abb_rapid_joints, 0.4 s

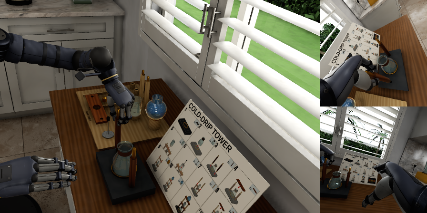R joints 67 66 -61 112 -93 25 -160, 579 -166 1040, 30 61 -73, 77 30 57, 96, tips 15 -12 123, 21 106 124, 4 106 125, -13 107 122, -28 104 102. L joints 61 46 -44 107 59 -84 26, 577 206 954, 0 0 -100, -94 34 0, 14, tips 14 -30 124, 24 -58 125, 6 -59 125, -10 -42 56, -21 -40 54. Torso joints 614. Base. Camera 916 -548 1562, -21 81 -55, 94 31 10
T_ROB_R: MoveAbsJ [66.6,66.2,-60.8,111.8,-93.1,24.6,-159.9], vmax, fine, tool0;
T_ROB_R: g_MoveTo 96.0;
T_ROB_R: Set_thumb [15.0,-12.0,123.1];
T_ROB_R: Set_index [21.1,105.7,124.2];
T_ROB_R: Set_middle [4.0,106.3,125.3];
T_ROB_R: Set_ring [-12.5,106.7,121.6];
T_ROB_R: Set_little [-28.1,104.4,102.2];
T_ROB_L: MoveAbsJ [60.8,45.8,-44.1,106.5,58.5,-84.4,25.6], vmax, fine, tool0;
T_ROB_L: g_MoveTo 14.2;
T_ROB_L: Set_thumb [14.4,-29.6,124.3];
T_ROB_L: Set_index [23.8,-58.3,125.4];
T_ROB_L: Set_middle [6.3,-59.2,125.1];
T_ROB_L: Set_ring [-9.8,-42.4,56.4];
T_ROB_L: Set_little [-21.0,-40.1,54.0];
Set_torso [614.0];
Set_base [0.0,0.0,0.0];

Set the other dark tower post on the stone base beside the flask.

T_ROB_L: MoveAbsJ [59.3,46.1,-44.4,106.6,57.6,-82.9,25.5], vmax, fine, tool0;
T_ROB_L: g_MoveTo 0.6;
T_ROB_L: Set_thumb [16.4,-44.6,120.3];
T_ROB_L: Set_index [22.2,-50.5,122.5];
T_ROB_L: Set_middle [6.0,-52.5,122.1];
T_ROB_L: Set_ring [-9.9,-42.6,56.0];
T_ROB_L: Set_little [-20.4,-40.1,54.4];
Set_base [-0.1,0.0,0.0];
